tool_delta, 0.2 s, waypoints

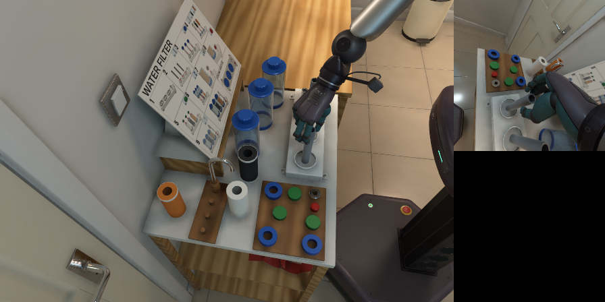R 164 698 527, 0 100 -3, -75 -2 -67, 37, tips 15 21 124, 23 72 126, 6 73 125, -10 41 61, -22 40 55. Base. Camera 868, -8 82 57, 100 9 0

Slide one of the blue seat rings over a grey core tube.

R500501474500500499501t500500500i500500500m500500500r500500503l500499505 B500499500
